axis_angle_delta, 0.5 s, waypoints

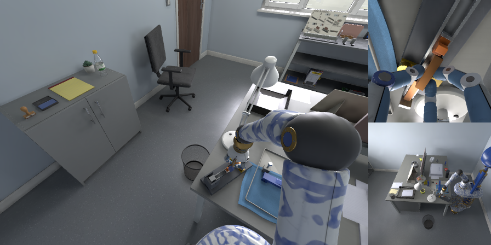R 476 191 72, 12 -1 -99, 49 87 5, 13, tips 0 -17 147, 10 8 146, -11 8 145. Base. Head 31 46. Camera 8 193 764, 59 36 -72, 52 -85 0

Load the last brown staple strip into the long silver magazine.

position: 0.2 0.2 -0.3; rotation: -0.89 0.46 0.00 6.3; gripper: 0.0; thumb: 0.0 0.4 -0.2; index: -0.1 -0.5 -0.1; middle: 0.2 -0.3 -0.1
base: 0.0 0.0 0.0
